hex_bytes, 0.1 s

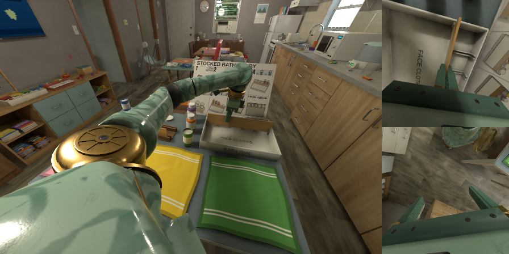R 398 195 -199, 0 100 0, -47 0 88, 110. L 176 368 537, -8 100 3, 25 -1 97, 3. Base. Head 62 38. Camera 433, 0 61 79, 100 0 0

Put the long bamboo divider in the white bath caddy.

800800800800800800000803806817800800800FFF800800800800800
